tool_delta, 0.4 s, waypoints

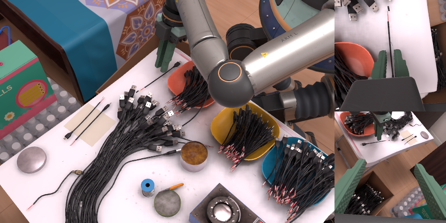R -39 531 893, -10 49 -87, -93 -35 -9, 80. L -23 711 624, -24 95 -21, -67 -1 74, 11. Camera 756, -1 83 56, 100 1 0

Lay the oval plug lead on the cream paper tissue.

R500500500 L494500505500499500500
